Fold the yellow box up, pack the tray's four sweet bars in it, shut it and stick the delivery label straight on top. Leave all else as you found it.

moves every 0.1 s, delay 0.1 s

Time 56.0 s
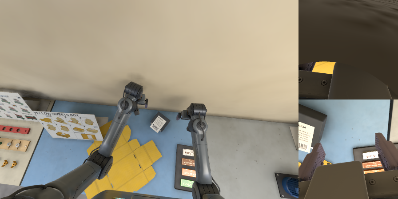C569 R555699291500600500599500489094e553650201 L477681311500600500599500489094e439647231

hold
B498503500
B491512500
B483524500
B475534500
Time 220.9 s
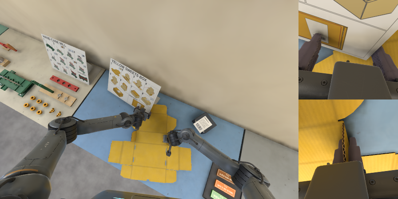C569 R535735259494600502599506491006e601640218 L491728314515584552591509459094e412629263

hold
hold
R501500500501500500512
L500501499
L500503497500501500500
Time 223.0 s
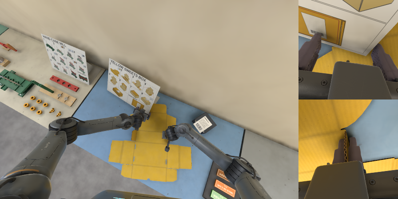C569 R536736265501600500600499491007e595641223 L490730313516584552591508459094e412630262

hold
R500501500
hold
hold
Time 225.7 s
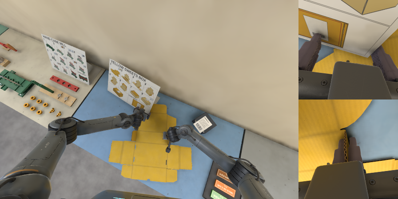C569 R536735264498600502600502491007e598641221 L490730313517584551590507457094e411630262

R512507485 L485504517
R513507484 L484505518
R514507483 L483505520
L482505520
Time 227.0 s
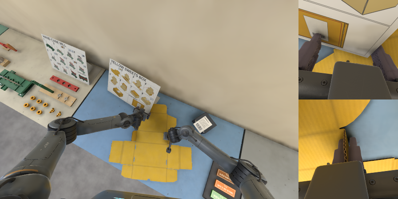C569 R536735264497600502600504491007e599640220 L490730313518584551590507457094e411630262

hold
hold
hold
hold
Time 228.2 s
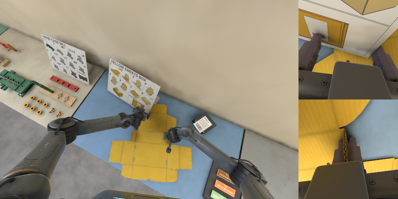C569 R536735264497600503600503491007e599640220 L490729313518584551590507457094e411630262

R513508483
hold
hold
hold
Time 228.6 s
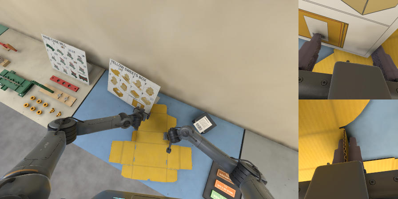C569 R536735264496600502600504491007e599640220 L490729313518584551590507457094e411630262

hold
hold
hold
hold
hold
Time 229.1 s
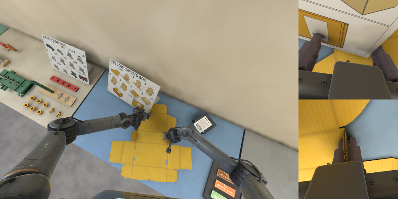C569 R536735264497600502600504491007e599640220 L490729313518584551590507457094e411630262

hold
hold
hold
hold
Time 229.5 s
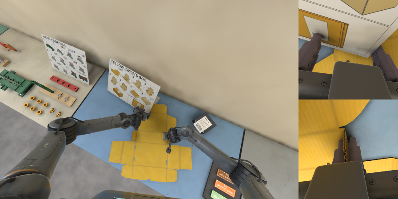C569 R536735264497600502600504491007e599640220 L490729313518584551590507457094e411630262

hold
hold
hold
hold
hold
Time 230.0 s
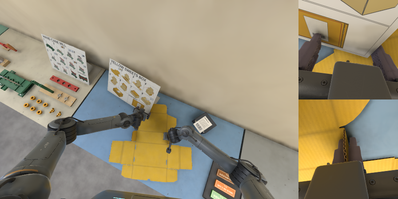C569 R536735264497600502600504491007e599640220 L490729313518584551590507457094e411630262

hold
hold
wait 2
R513508484498500495500
hold
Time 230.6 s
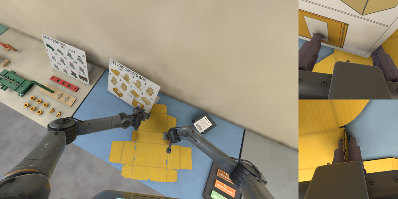C569 R536735264497600502600504491007e599640220 L490729313518584551590507457094e411630262

hold
hold
hold
hold
hold
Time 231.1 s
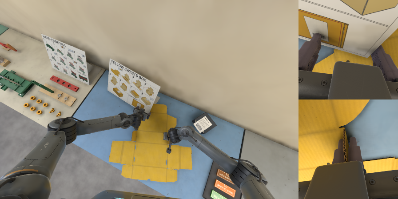C569 R536735264497600502600504491007e599640220 L490729313518584551590507457094e411630262

R513508483
hold
hold
hold
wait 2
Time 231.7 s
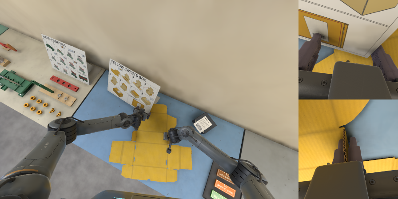C569 R536735263496600502600504492007e599640220 L490729313518584551590507457094e411630262

hold
hold
hold
L482508519
hold
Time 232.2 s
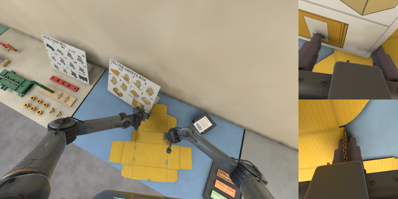C569 R536735263496600502600504491007e599640220 L490729314518584551590507457094e411630262

hold
hold
hold
hold
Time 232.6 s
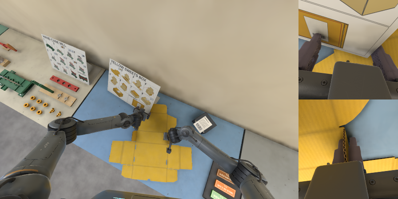C569 R536735263496600502600504491007e599640220 L490729314518584551590507457094e411630262

hold
hold
hold
hold
hold
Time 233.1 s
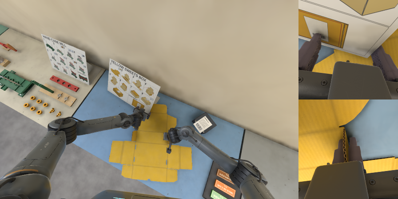C569 R536735263497600502600504492007e599640220 L490729314518584551590507457094e411630262

hold
hold
hold
hold
hold
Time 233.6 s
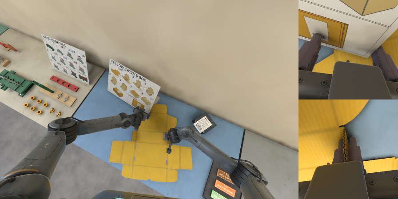C569 R537735263497600502600504492007e599640220 L490729314518584551590507458094e411630262

hold
hold
hold
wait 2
R513508484
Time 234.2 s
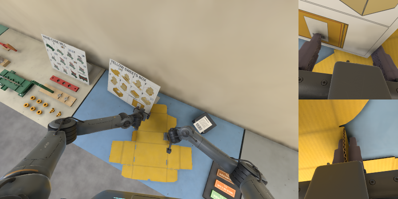C569 R537735263496600502600504492007e599640220 L490729314518584551590507458094e411630262

hold
hold
hold
hold
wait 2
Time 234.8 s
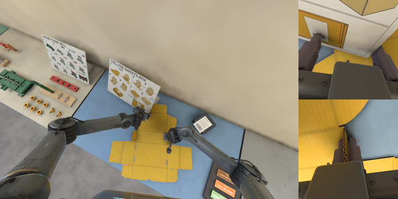C569 R537735263496600502600504492007e599640220 L490729314518584551590507458094e411630262

hold
hold
hold
hold
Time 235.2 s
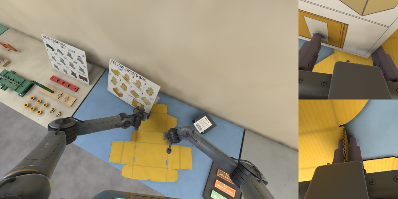C569 R537735263497600502600504492007e599640220 L490729314517584551590507458094e411630262

hold
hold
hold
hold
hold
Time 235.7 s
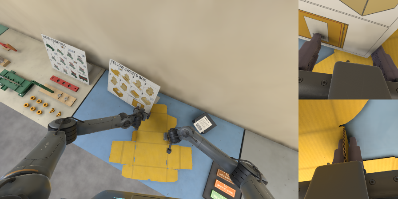C569 R537735263497600502600504492007e599640220 L490729314517584551590507458094e411630262

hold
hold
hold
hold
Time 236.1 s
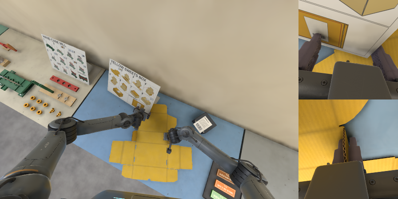C569 R537735263497600503600503492007e599640220 L490729314518584551590507458094e411630262

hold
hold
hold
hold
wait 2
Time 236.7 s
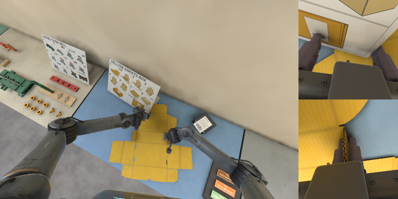C569 R537735263497600502600504492007e599640220 L490729314518584551590507458094e411630262

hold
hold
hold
R513507484
hold
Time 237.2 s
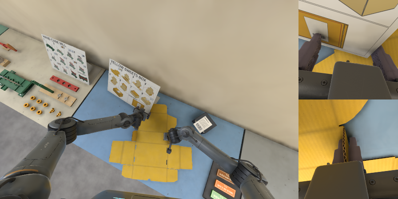C569 R537735263497600502600504492007e599640220 L490729314518584551590507458094e411630262

hold
hold
hold
hold
hold
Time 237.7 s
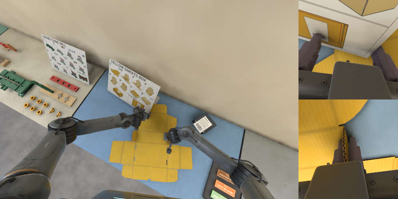C569 R537735263496600502600504492007e600640220 L490729314518584551590507458094e411630262

hold
hold
hold
R512507483
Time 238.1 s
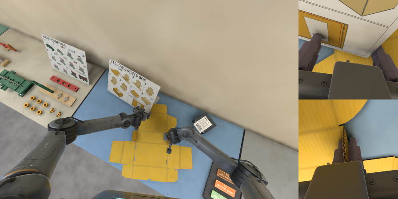C569 R537735263497600503600504492007e600640220 L490729314518584551590507458094e411630262

hold
hold
hold
R513507484
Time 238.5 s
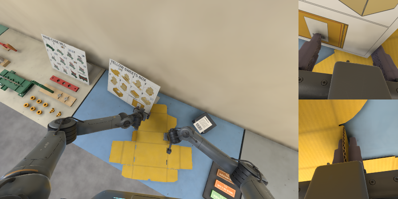C569 R537735263497600502600503492007e600640219 L490729314518584551590507457094e411630262

hold
hold
hold
hold
hold
